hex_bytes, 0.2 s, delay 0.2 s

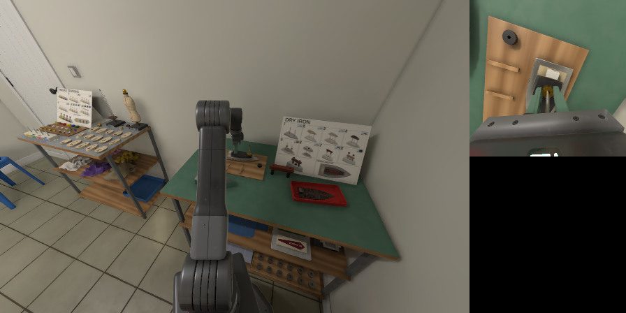R 5 543 796, 0 100 0, -10 0 99, 22. Camera 603, 0 60 80, 100 0 0

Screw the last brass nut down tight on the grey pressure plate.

8008008007FB805D4DFFA
